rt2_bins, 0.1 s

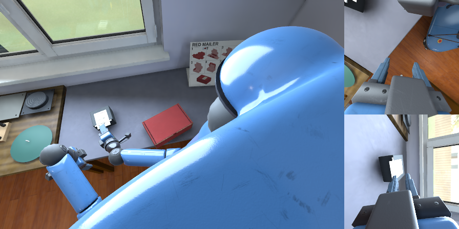R 549 27 134, 94 -7 -34, 34 -3 94, 22. L 466 186 126, 10 0 -99, -99 1 -10, 64. Base. Head -43 62. Camera 78 -43 864, 35 -32 -88, -68 -74 0

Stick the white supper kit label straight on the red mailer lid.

0 132 127 117 127 115 127 194 128 128 128 128 128 128 82 128 128 128 128 128
